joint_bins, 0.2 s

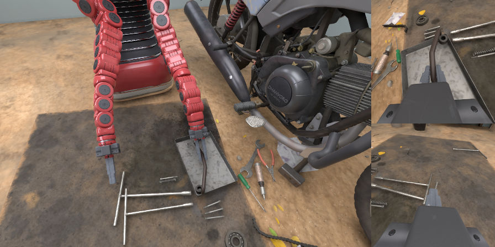R joints -55 16 30 -2 104 -4 -69, 800 -219 121, 84 -9 -53, -10 -99 0, 0. L joints -11 15 7 9 14 -12 -19, 802 164 74, 71 -3 -70, -20 -96 -17, 15. Torso joints 23. Camera 1141 -82 794, -59 26 -77, 35 93 4

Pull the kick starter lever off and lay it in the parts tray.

128 128 128 128 128 128 128 1 129 129 127 126 128 130 126 18 128
